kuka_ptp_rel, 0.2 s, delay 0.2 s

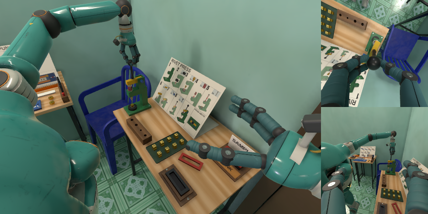R joints 52 38 12 100 -52 92 -128, 400 -148 453, -22 97 -7, 97 23 3, 126, tips 0 -75 146, 12 74 147, -12 74 147. L joints 105 89 -86 77 106 -94 -57, 485 484 318, 1 1 -100, -37 93 0, 23, tips 0 20 144, 12 -20 146, -12 -20 146. Torso joints 469. Base. Camera 191 -274 670, 41 65 -63, 85 -53 0

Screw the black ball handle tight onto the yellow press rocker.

R: PTP_REL {A1 0.05, A2 0.03, A3 0.02, A4 0.11, A5 0.01, A6 -0.06, A7 0.09}
L: PTP_REL {A1 -1.56, A2 -0.06, A3 2.44, A4 -0.44, A5 -0.38, A6 -0.84, A7 -24.14}
L: GRIP(8.5)
